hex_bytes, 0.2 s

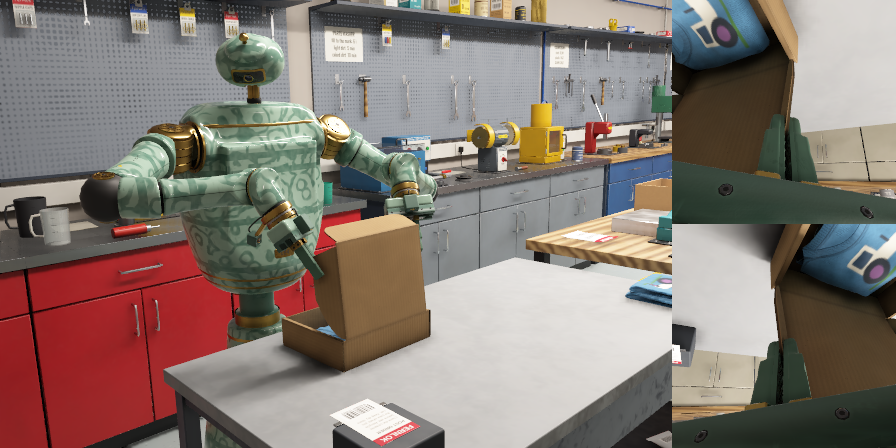R -48 322 1162, 54 82 -19, 25 6 97, 2. L 175 321 1353, 11 82 -57, 99 -6 10, 2. Base. Camera 525, -1 19 98, 100 4 0

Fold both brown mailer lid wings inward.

82784E7FA8B67C68F9FFA8257B180173D7AD6F3FF5800800800
